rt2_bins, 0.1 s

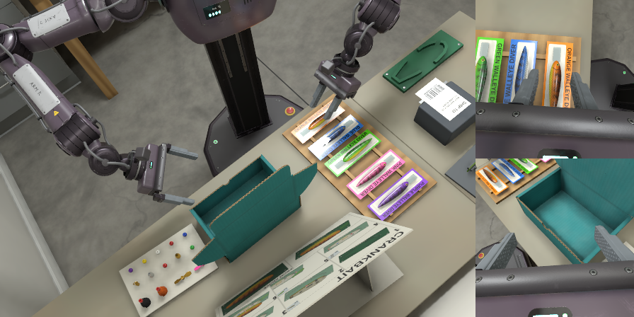R 449 -250 167, 29 73 -61, 93 -37 0, 110. L 360 136 82, 20 -57 -80, -95 -29 -3, 44. Base. Camera 924 -131 1067, -47 1 -88, 34 92 -17

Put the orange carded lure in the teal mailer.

0 128 128 128 128 128 128 0 128 128 127 128 128 128 152 128 128 128
